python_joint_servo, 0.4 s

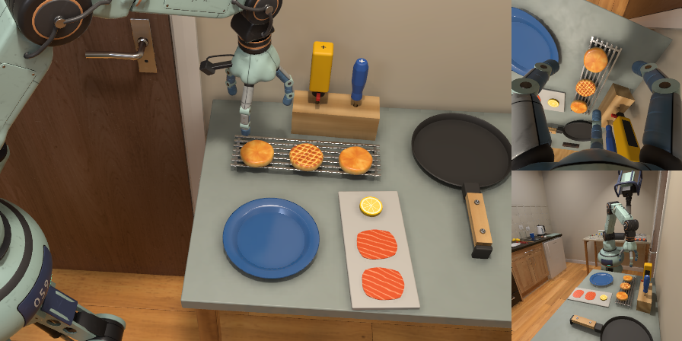R joints -37 27 81 -6 64 -43, 437 331 173, 1 0 -100, 13 99 0, 115, tips 0 -68 148, 56 32 149, -56 32 149. Torso joints 263. Base. Camera 560 -564 1039, -9 64 -76, 99 14 0
arm.servo_j([-0.652, 0.472, 1.419, -0.103, 1.125, -0.750])
arm.gripper.move(0.115)
arm.move_thumb(0.000, -0.068, 0.148)
arm.move_index(0.056, 0.032, 0.149)
arm.move_middle(-0.056, 0.032, 0.149)
torso.move(0.263)
base.move(0.000, 0.000, 0.000)

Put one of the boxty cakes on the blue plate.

arm.servo_j([-0.648, 0.495, 1.453, -0.105, 1.067, -0.747])
arm.gripper.move(0.102)
arm.move_thumb(0.000, -0.058, 0.147)
arm.move_index(0.050, 0.029, 0.147)
arm.move_middle(-0.050, 0.029, 0.147)
